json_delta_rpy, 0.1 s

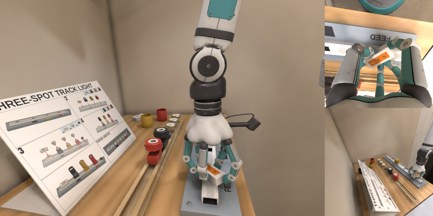R 404 113 53, 0 0 -100, 57 82 0, 26, tips 0 -23 146, 41 -12 145, 7 19 143, -7 19 144, -40 -12 145. Base. Camera 314 497 318, 45 -86 -25, -89 -45 -8

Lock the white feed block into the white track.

{"arm": {"position": {"x": -0.2, "y": 0.9, "z": -0.1}, "rotation": {"roll": 0.0, "pitch": 0.0, "yaw": -10.8}, "grip": 0.15}}
